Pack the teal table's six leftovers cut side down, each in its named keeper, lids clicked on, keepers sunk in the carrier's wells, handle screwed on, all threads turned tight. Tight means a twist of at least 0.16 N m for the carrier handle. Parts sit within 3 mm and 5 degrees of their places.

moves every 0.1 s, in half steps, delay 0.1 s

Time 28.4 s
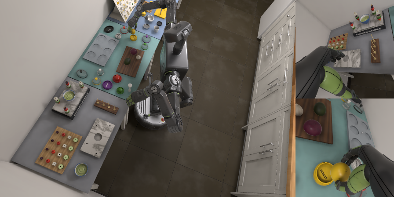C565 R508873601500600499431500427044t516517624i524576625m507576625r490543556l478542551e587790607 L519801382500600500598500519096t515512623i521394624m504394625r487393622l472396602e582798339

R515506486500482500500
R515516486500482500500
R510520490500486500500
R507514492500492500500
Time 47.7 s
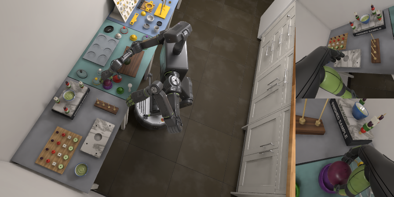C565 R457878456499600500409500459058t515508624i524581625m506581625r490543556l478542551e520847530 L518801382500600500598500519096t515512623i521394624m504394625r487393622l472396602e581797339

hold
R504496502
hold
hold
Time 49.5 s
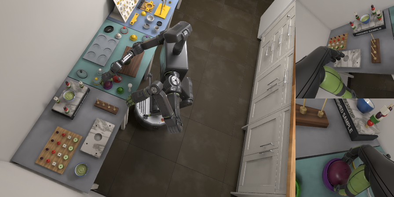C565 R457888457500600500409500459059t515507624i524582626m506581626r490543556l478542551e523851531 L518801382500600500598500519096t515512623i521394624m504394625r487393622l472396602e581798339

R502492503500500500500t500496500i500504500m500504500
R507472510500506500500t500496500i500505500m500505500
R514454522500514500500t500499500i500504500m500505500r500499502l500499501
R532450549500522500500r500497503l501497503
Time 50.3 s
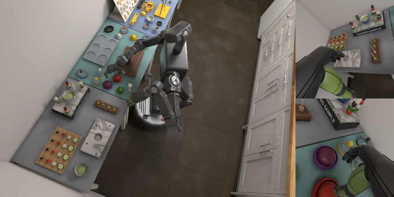C565 R470876476499600500401499486067t515505624i524587626m507588626r490541561l478540555e528854545 L518801382500600500598500519096t515512623i521394624m504394625r487393622l472396602e581798339

R562494591502534499500r500499505l501499504e540516560
R563496593500534497500
R561496594500534497500
R561496594502534499500
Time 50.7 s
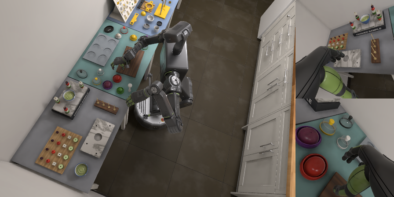C565 R482875496500600499401500511067t515505624i524587626m507588626r490540566l479539559e538858558 L518801382500600500598500519096t515512623i521394624m504394625r487393622l472396602e582797339

R560496593502534499500
R560498593502534499500
R559500591502532499500
R550506575502524499500e550492553
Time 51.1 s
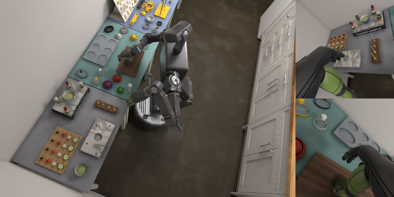C565 R495875515499600500406500535067t515505624i524587626m507588626r490540566l479539559e550859570 L518801382500600500598500519096t515512623i521394624m504394625r487393622l472396602e582798339

R537512555502516499500
R517510530500508497500
R506504511
R501500502500502500500
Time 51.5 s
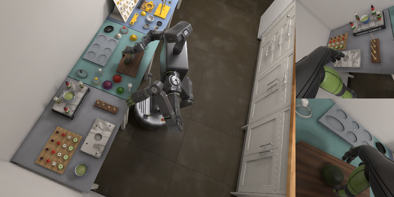C565 R500877523500600500409500542067t515505624i524587626m507588626r490540566l479539559e556857576 L519801382500600500598500519096t515512623i521394624m504394625r487393622l472396602e582798339

hold
hold
R498510501500504500500t500502501
R498524501502506499500t500506500i500498500m500497499r500500499
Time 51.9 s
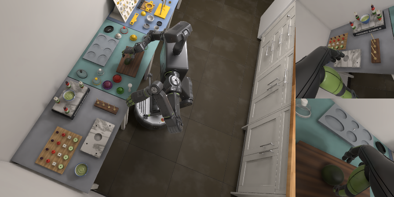C565 R499877523500600500410500544066t515506624i524587626m507588626r490540566l479539559e556858575 L519801382500600500598500519096t515512623i521394624m504394625r487393622l472396602e582798339

R498542501t500504500i500497500m500496500r500500501
R501550502500502500500t500504500i500499500m500498500r500500499
R501542502t500499500r500500501
R501528502t500499500i500499500m500499500
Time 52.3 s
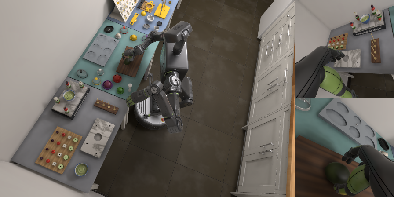C565 R499887523500600501411500546059t515510625i524585626m506585625r490540566l479539559e560860575 L519801382500600500598500519096t515512623i521394624m504394625r487393622l472396602e582798339

R501514502t500499500m500499500
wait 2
R501498502
hold
Rt500505500i500495500m500495500
hold
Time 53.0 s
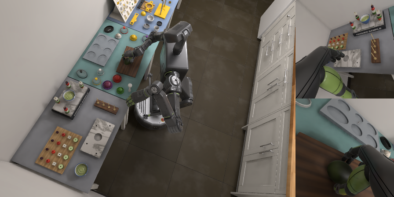C565 R499889523500600501411500546059t515509624i524584626m506584625r490540566l479539559e561860575 L519801382500600500598500519096t515512623i521394624m504394625r487393622l472396602e582798339

R500500503499498498500i500495500m500495500
Rt500504500i500495500m500495500
Rt500499500i500495500m500499500
Rt500502500i500499500m500499500r500500499
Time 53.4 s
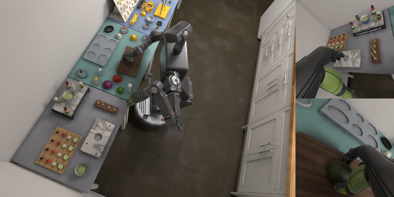C565 R499889523501600500411501545050t515513625i524578626m506579626r490540566l479539559e561860575 L519801382500600500598500519096t515512623i521394624m504394625r487393622l472396602e582798339

Rt500508499i499498499m500498499r500500498l500500499
Rt501513498i499497499m500495498r500500497l501500497
Ri499496499r500500497
Rt501512499i500493500m500493499r500500497l501501497
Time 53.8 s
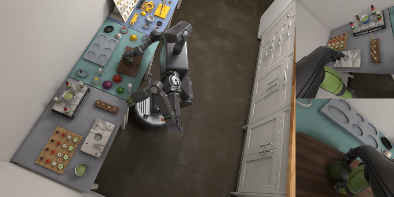C565 R499889523501600500411501545048t515515624i523578625m506578625r490540564l479539558e561860575 L519801382500600500598500519096t515512623i521394624m504394625r487393622l472396602e582798339

Rr500500497l501500497
R501498502t500511499r500500497
R499486506500502500500r500500497l500500498
R494466515500504500500
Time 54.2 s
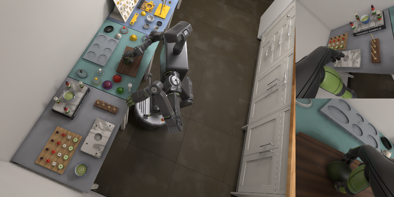C565 R499889523501600500411501545047t515515624i524577626m507577625r490540561l480539554e561860575 L519801382500600500598500519096t515512623i521394624m504394625r487393622l472396602e582798339

R481454534498506501500r500501497l500501498
R467454563501510502500e490466533
R456464581500512500500
R449476591500512500500r499501499l500501499
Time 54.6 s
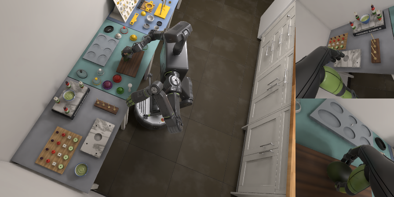C565 R494880532500600500414500551047t515515624i524577626m507577625r491541558l479540552e559854581 L519801382500600500598500519096t515512623i521394624m504394625r487393622l472396602e582797339

R450488596500512500500
R450492596501512502500
R450494593501512502500t501511499r500501499l500501499
R450494593500512500500
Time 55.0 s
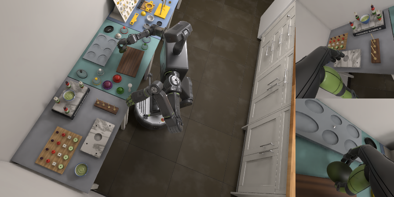C565 R483878552501600500418501558047t515515624i524577626m507577625r490541557l479541551e560847587 L519801382500600500598500519096t515512623i521394624m504394625r487393622l472396602e582797339

R450494596498514501500
R448496594500514503500e492476516
R450496593501512502500
R450494593501512502500
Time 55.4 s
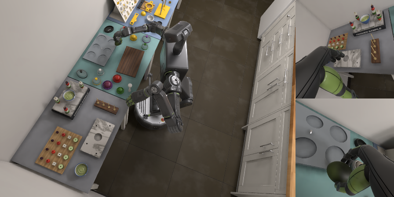C565 R472877573501600499424501565047t515515624i524577626m507577625r490542556l478542551e558842590 L518801382500600500598500519096t515512623i521394624m504394625r487393622l472396602e582798339

R451494595501512502500
R451494595501512502500
R450494593501514502500
R450494593501514502500
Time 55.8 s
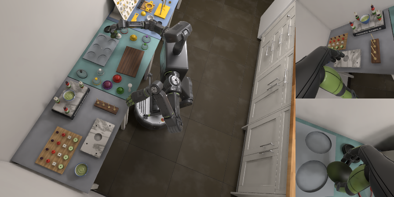C565 R461876593501600499431501572047t515515624i524577626m507577625r490542556l478542551e552840589 L518801382500600500598500519096t515512623i521394624m504394625r487393622l472396602e581798339

R450496593501512502500
R448498594502512503500
R454502582504512502500
R467508563503508500500
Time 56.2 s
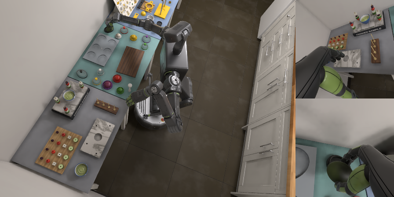C565 R450877613500600499438501578047t515515624i524577626m507577625r490542556l478542551e540835584 L518801382500600500598500519096t515512623i521394624m504394625r487393622l472396602e582798339

R479508538501504502500
R492502516
hold
R503496498503500500500
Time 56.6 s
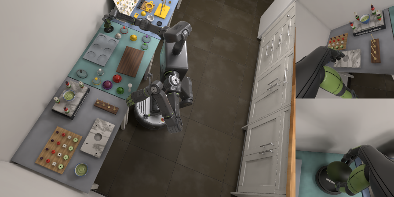C565 R446878620500600499440501580047t515515624i524577626m507577625r490542556l478542551e536833582 L518801382500600500598500519096t515512623i521394624m504394625r487393622l472396602e582798339

hold
R502498499
hold
hold
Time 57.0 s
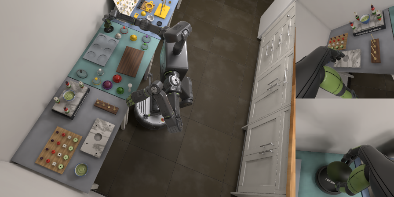C565 R446878620500600500440500580047t515515624i524577626m507577625r490542556l478542551e536833582 L518801382500600500598500519096t515512623i521394624m504394625r487393622l472396602e582798339

R500496497
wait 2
R502498499
hold
R503498498500498500500
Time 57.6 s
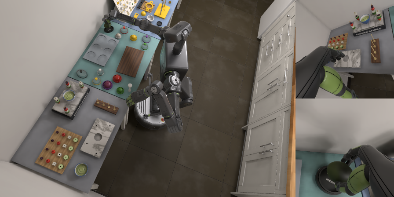C565 R446878620500600500440500580047t515515624i524577626m507577625r490542556l478542551e536833582 L518801382500600500598500519096t515512623i521394624m504394625r487393622l472396602e582798339

R506496498500490500500
R509494496500484500500
R512492496500480500500
R511494494498480501500
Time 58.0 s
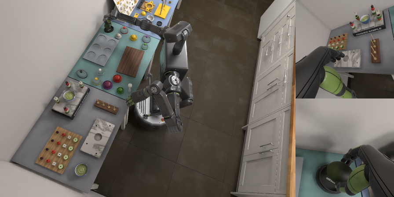C565 R447878619500600500433500575047t515515624i524577626m507577625r490542556l478542551e539834584 L518801382500600500598500519096t515512623i521394624m504394625r487393622l472396602e582798339

R506494498498488501500
hold
hold
hold
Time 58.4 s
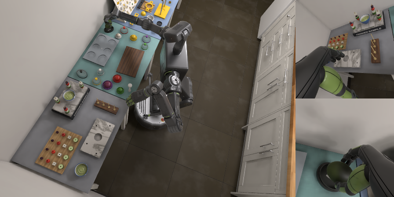C565 R448878619500600499428501570047t515515624i524577626m507577625r490542556l478542551e540834585 L518801382500600500598500519096t515512623i521394624m504394625r487393622l472396602e581798339

R503496498500506500500t502512499r500501499
R505496496503514500500
R505496496503516500500
R503496498500514500500
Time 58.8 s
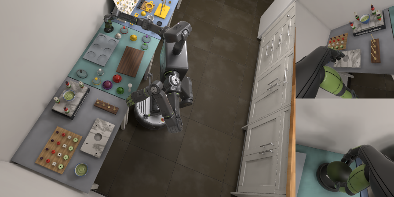C565 R448878618500600500433500574047t516515625i524577626m507577625r490543556l478542551e540835585 L518801382500600500598500519096t515512623i521394624m504394625r487393622l472396602e582798339

R502496499500510500500
hold
hold
hold
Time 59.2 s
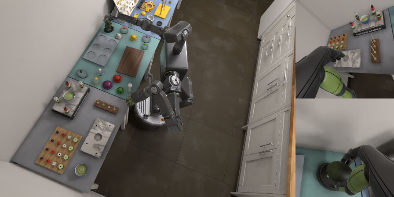C565 R448877618500600500437500578047t516515625i524577626m507577625r490543556l478542551e539835584 L518801382500600500598500519096t515512623i521394624m504394625r487393622l472396602e582798339

hold
R503496500
hold
R503496500t500511499i499494499
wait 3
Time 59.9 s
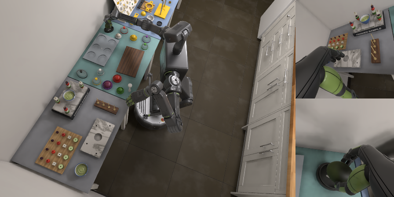C565 R448877618500600500437500578047t516514625i524577626m507577625r490543556l478542551e539835584 L518801382500600500598500519096t515512623i521394624m504394625r487393622l472396602e582798339

R503508500
R501520502
R501534502
R502540499
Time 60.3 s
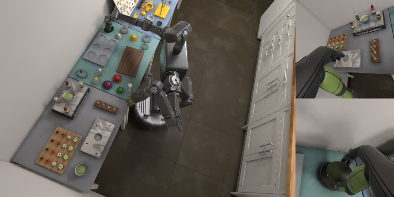C565 R448882619500600500437500578047t516514625i524577626m507577625r490543556l478542551e539836583 L518801382500600500598500519096t515512623i521394624m504394625r487393622l472396602e582798339

R502536499
R502526499
R503512500t499512498i500495499m499495499
R502502499
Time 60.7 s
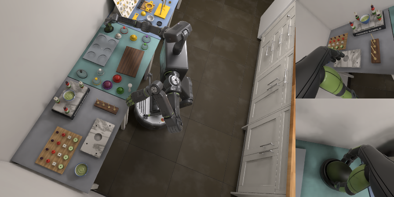C565 R448888619500600500437500578047t515514625i524577626m506577625r490543556l478542551e539838582 L518801382500600500598500519096t515512623i521394624m504394625r487393622l472396602e582798339

hold
hold
Rt501506500i500497500m500497500
R502496499t501500500i500500501m501500500
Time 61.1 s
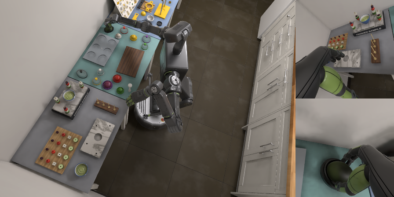C565 R448888619500600500437500578047t514515624i524577625m506577626r490543556l478542551e539838582 L518801382500600500598500519096t515512623i521394624m504394625r487393622l472396602e582798339

R502494499t500498500i500502500m500502500
R503490500t500496500i500504500m500504500e502492506
R504476499t500496500i500504500m499504500
R510462500t500498500i500504500m500504500r500499502l500499501
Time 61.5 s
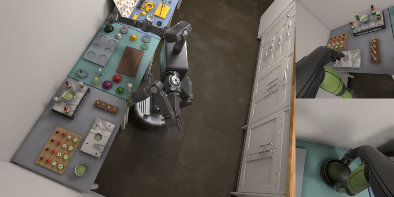C565 R448886619500600500437500578055t515511624i524581626m506581626r490543556l478542551e540837583 L518801382500600500598500519096t515512623i521394624m504394625r487393622l472396602e582798339

R538458501r500498506l500498505
R568462501497500500500r500498506l500499504
R591466501r500497504l501498504
R602470503r500499504l501499504
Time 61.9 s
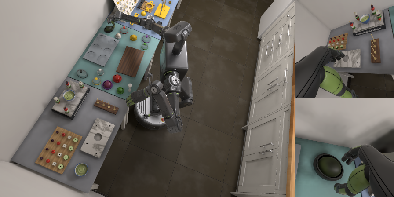C565 R460878619500600500437500578057t515510624i524583626m506583626r490540562l478540555e553836592 L518801382500600500598500519096t515512623i521394624m504394625r487393622l472396602e582798339

R607476502r500500504l501499504
R603480500e605440553
R584490499e584436542
R560498497r500500501l500500501
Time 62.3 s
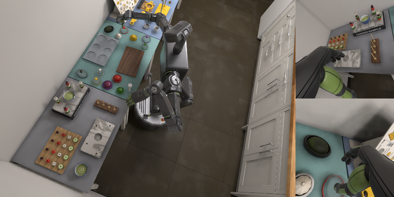C565 R481874620499600500438499578057t515510624i524583626m506583626r490540565l479539559e575826603 L519801382500600500598500519096t515512623i521394624m504394625r487393622l472396602e582798339

R532502496
R512500499499500498500
hold
hold
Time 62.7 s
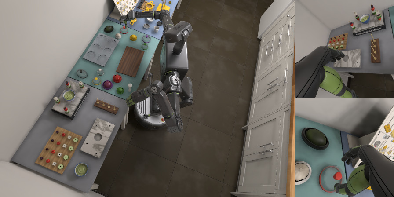C565 R485875620500600500437500578057t515510624i524583626m506583626r490540566l479539559e578822604 L519801382500600500598500519096t515512623i521394624m504394625r487393622l472396602e581798339

hold
hold
Rt500512500i500489500m500488500
Ri500488500
Rt500512500i500488500m500487500
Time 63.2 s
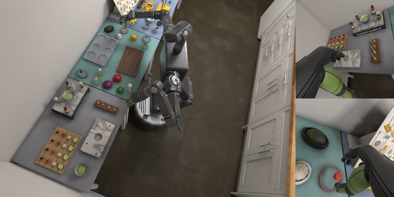C565 R485875620500600500437500578041t515518625i524575626m506575626r490540566l479539559e578822604 L519801382500600500598500519096t515512623i521394624m504394625r487393622l472396602e581798339

Rt500503500i500493500
Rt500503500
Rt500503500
Rt500504499i499497499m500497499
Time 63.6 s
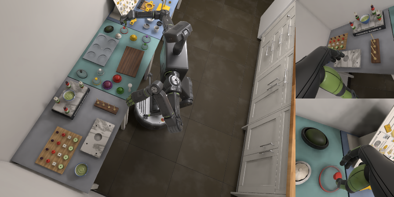C565 R485875620500600500438500578029t515523625i524568626m506568626r490540566l479539559e578822604 L519801382500600500598500519096t515512623i521394624m504394625r487393622l472396602e581798339

Rt500502500i500500499m500500499
Rt500501500
Ri500501500m500501500
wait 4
R499498498
hold
